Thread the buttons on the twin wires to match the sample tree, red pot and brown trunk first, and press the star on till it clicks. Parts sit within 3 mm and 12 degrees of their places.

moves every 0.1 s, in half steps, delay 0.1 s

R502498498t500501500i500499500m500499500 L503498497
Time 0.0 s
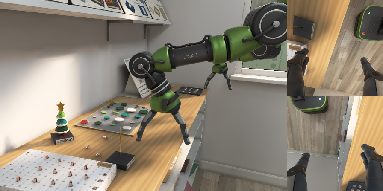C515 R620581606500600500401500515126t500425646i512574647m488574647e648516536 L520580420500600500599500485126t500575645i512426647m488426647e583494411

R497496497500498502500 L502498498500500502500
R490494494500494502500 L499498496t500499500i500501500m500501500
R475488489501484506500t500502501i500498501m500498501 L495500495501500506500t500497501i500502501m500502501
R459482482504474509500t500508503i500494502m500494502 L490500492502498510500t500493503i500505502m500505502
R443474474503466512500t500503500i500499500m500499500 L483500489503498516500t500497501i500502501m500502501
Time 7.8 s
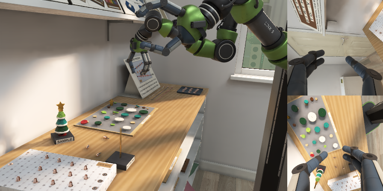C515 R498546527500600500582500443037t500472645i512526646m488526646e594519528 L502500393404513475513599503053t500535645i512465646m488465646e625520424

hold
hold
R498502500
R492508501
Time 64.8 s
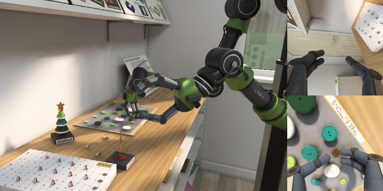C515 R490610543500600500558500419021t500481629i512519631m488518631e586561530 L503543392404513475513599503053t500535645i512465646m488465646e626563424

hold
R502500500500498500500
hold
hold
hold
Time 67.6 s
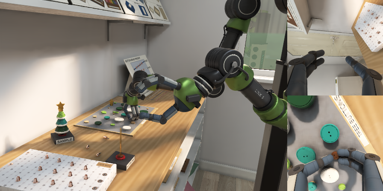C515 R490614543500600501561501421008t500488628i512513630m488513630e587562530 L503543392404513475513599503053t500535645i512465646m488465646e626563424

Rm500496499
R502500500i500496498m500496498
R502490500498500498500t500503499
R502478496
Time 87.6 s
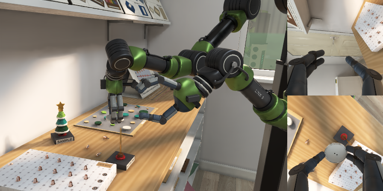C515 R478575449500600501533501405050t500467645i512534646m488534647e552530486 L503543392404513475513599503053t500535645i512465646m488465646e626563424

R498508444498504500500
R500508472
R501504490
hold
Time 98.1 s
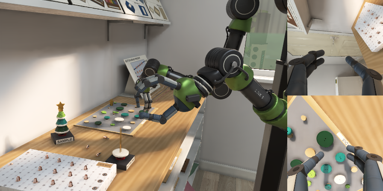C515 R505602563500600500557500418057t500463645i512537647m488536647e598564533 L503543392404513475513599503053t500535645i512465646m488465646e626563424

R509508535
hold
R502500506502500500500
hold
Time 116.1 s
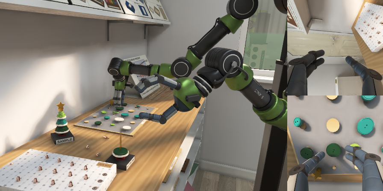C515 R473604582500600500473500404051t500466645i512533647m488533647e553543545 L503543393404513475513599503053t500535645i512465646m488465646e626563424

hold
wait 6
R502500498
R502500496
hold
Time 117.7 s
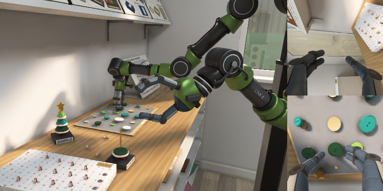C515 R473605583500600500472500404051t500466645i512533647m488533647e552543545 L503543392404513475513599503053t500535645i512465646m488465646e626563424

R502526498
R502524498
R502520498
R502512498500500498500
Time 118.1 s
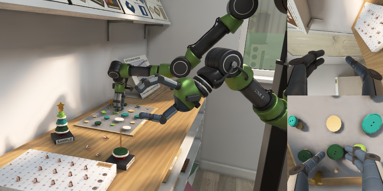C515 R473609583500600500472500404050t500466645i512533647m488533647e552542545 L503543393404513475513599503053t500535645i512465646m488465646e626563424

hold
hold
hold
hold
Rt500505500i500495500m500494500
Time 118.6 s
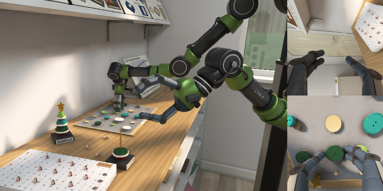C515 R473610583501600500471500404049t500466645i512533647m488533647e551541545 L503543392404513475513599503053t500535645i512465646m488465646e626563424

hold
Rt500505500i500495500m500494500
R502498500t500502500i500495500m500498500
Rt500499500i500495500m500499499
Rt500504499i500498499m500496499
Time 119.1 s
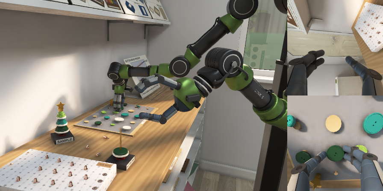C515 R473610583501600500472500404041t500470646i512527647m488528647e551541545 L503543392404513475513599503053t500535645i512465646m488465646e626563424

Rt500511497i500495498m500492498
Rt500517495i500491497m500488497
Rt500517495i500488497m500487497
Rm500486496
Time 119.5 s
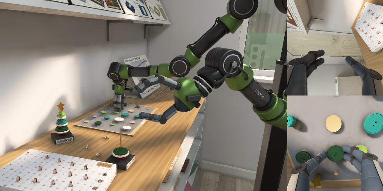C515 R473610583501600500471500404038t500472645i512527646m488528647e551541545 L503543393404513475513599503053t500535645i512465646m488465646e626563424

R502496500
R502486500502500502500
R504474494502498502500
R504462470500490502500
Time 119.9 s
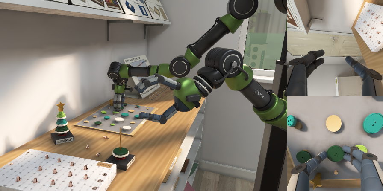C515 R473609583500600500472500404038t500472645i512527646m488527646e551542545 L503543393404513475513599503053t500535645i512465646m488465646e626563424

R505456441500478502500
R507458409500466500500
R507462387500458500500
R508466375500454500500
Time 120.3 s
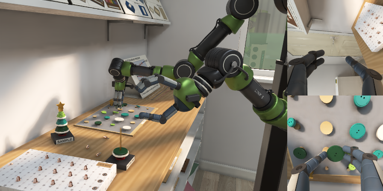C515 R473603573500600500484500401038t500472645i512527646m488527646e555546541 L503543393404513475513599503053t500535645i512465646m488465646e626563424

R508470369500452500500
R510470369500450500500
R508470369500450500500
R508470369500450500500
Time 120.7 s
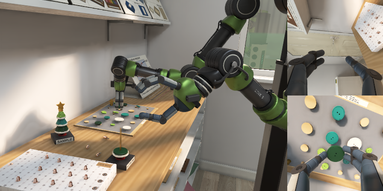C515 R474598552499600501511501401038t500472645i512527646m488527646e562551533 L503543392404513475513599503053t500535645i512465646m488465646e626563424

R508470369500450500500
R508470369500450500500
R510470369500450498500
R510470369498452498500
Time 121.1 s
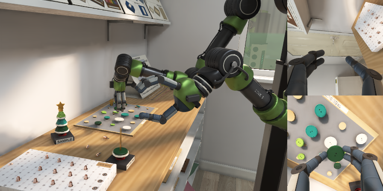C515 R475593531499600501538501407038t500472645i512527646m488527646e566553526 L503543392404513475513599503053t500535645i512465646m488465646e626563424

R508470369498452500500
R508470369498452500500
R508470369500450500500
R508470369500450500500
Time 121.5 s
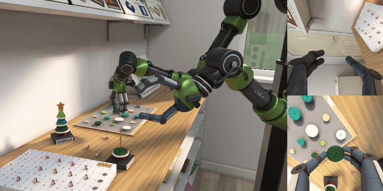C515 R477589510500600501561501421038t500472645i512527646m488527646e568554519 L503543392404513475513599503053t500535645i512465646m488465646e626563424

R508470369500450500500
R508470369498450500500
R510470369498450500500
R510470371498450500500
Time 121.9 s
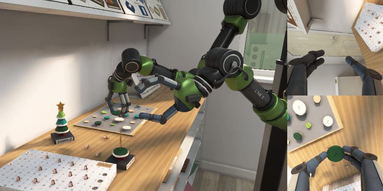C515 R477584489499600501581501441038t500472645i512527646m488527646e568552512 L503543392404513475513599503053t500535645i512465646m488465646e626563424

R510470371500450500500
R508470371500450500500
R508470369500452500500
R508472369498452500500
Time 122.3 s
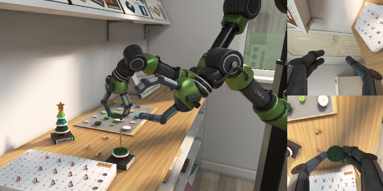C515 R479579467499600501594501466038t500472645i512527646m488527646e567549505 L503543392404513475513599503053t500535645i512465646m488465646e626563424

R510476371498452500500
R509486379498454500500
R508494393500458500500
R506500417500468500500
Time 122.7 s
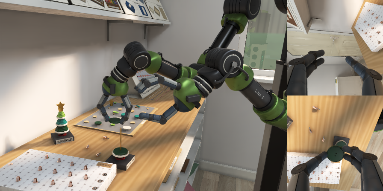C515 R480576447500600501600501492038t500472645i512527646m488527646e564545496 L503543392404513475513599503053t500535645i512465646m488465646e626563424

R505502441498476500500
R506504467
hold
R502500498
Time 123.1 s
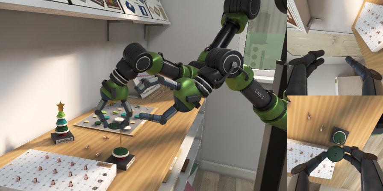C515 R480577437500600501600500505038t500472645i512527646m488527646e563541491 L503543392404513475513599503053t500535645i512465646m488465646e626563424

hold
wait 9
R502498504
hold
hold
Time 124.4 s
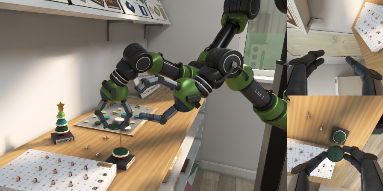C515 R480577437500600500600500505038t500472645i512527646m488527646e563541491 L503543392404513475513599503053t500535645i512465646m488465646e626563424

R502498504
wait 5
R502498504
R504498506
R509498509
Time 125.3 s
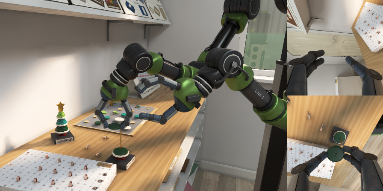C515 R480577437500600500600500505038t500472645i512527646m488527646e563541491 L503543392404513475513599503053t500535645i512465646m488465646e626563424

R511498511500498500500
R511498513
R511498513
R513500513500498500500
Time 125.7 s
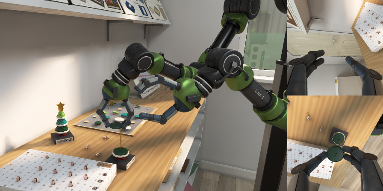C515 R481577439500600500600500506038t500472645i512527646m488527646e564543492 L503543392404513475513599503053t500535645i512465646m488465646e626563424

R513498513
R513498513500498500500
R511498513
R511498513500498500500
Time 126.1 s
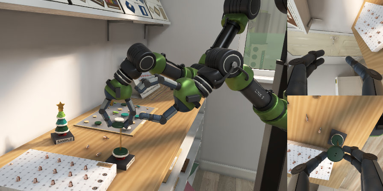C515 R483577440500600500600500507038t500472645i512526646m488527646e566544494 L503543392404513475513599503053t500535645i512465646m488465646e626563424

R511500513
R511502511
R509506509
R506510506
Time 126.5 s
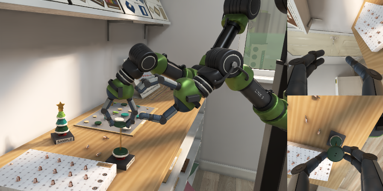C515 R485577442500600500600500507038t500472645i512526646m488527646e567546495 L503543392404513475513599503053t500535645i512465646m488465646e626563424

R504514504t500514496i500487496
R502514502
R502514502
R502512502
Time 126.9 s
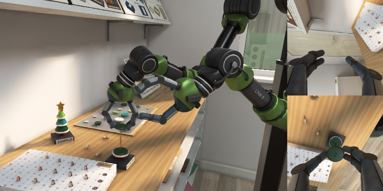C515 R485580443500600500600500507038t500472645i512526646m488527646e568547496 L503543392404513475513599503053t500535645i512465646m488465646e626563424

R502512502
R502508502
hold
hold
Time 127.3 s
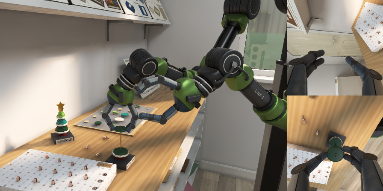C515 R485582443500600500600500507038t500472645i512526646m488527646e568547496 L503543392404513475513599503053t500535645i512465646m488465646e626563424

hold
R502506502
R502514502
R502528502
R502542502
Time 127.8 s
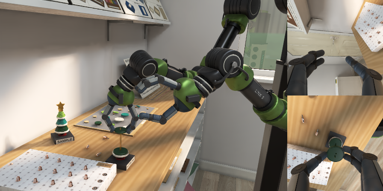C515 R485583443500600500600500507038t500472645i512526646m488527646e568547496 L503543392404513475513599503053t500535645i512465646m488465646e626563424

R502556502
R502562502
R502564502
R502560502
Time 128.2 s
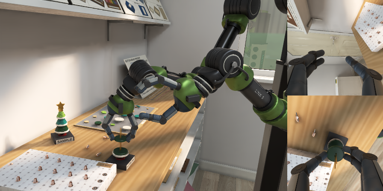C515 R485592443500600501600500507038t500472645i512526646m488527646e569548497 L503543392404513475513599503053t500535645i512465646m488465646e626563424

R502548502
R502532502
R502516502
R502506502t500511498i500491498m500490498
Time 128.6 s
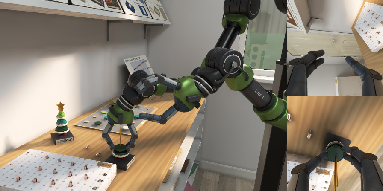C515 R485600443500600500600500507038t500472645i512526646m488527646e570549498 L503543392404513475513599503053t500535645i512465646m488465646e626563424

Rt500504499i500497499m500496499
Rt500499500i500501500m500501500
Rt500498500i500502500m500502500
Rt500497500i500503500m500503500
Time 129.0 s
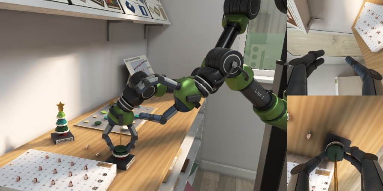C515 R485600443500600500600500507041t500470645i512527646m488528647e570549498 L503543392404513475513599503053t500535645i512465646m488465646e626563424

Rt500497500i500503500m500503500
Rm500503500
Ri500503500
Rm500502500
Rt500499500
hold
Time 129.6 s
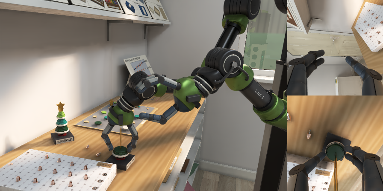C515 R485600443500600500600500507049t500467645i512532646m488533646e570549498 L503543392404513475513599503053t500535645i512465646m488465646e626563424

Rt500499501i500501501
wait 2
R502486502
R502470502
R502442502
R500416502
